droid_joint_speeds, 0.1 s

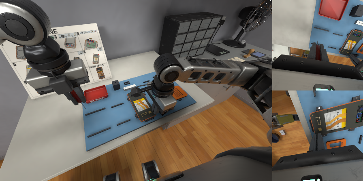R joints 69 49 -75 134 79 -98 -17, 306 -155 46, 0 0 -100, 99 16 0, 3. L joints 109 38 -95 120 106 -88 -90, 348 107 155, 0 0 -100, 16 -99 0, 12. Torso joints 384. Base. Head -15 47. Camera 117 -20 406, 65 -17 -74, -26 -97 0

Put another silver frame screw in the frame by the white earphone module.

[-0.01, 0.00, 0.00, 0.00, -0.01, 0.01, 0.00, 1.00, 0.00, 0.00, 0.00, 0.00, 0.00, 0.00, 0.00, 1.00, 0.000, 0.000, 0.000, 0.00, 0.00, 0.00]
